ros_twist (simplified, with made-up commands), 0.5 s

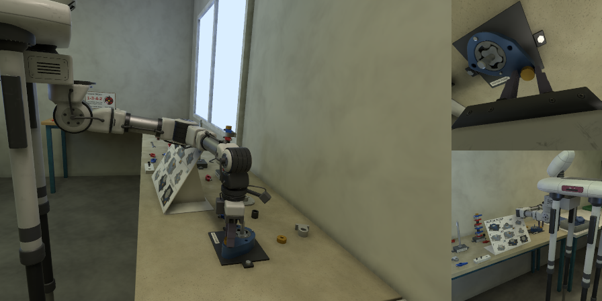R 588 -428 58, 0 1 -100, -43 -90 0, 34. Base. Camera 214 -986 456, 51 83 -22, 86 -50 7

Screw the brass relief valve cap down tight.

twist: {linear: {x: 0.000, y: 0.000, z: 0.001}, angular: {x: 0.00, y: 0.00, z: 2.17}}
gripper: {position: 0.034}
cmd_vel: {linear: {x: 0.000, y: 0.000}, angular: {z: 0.000}}
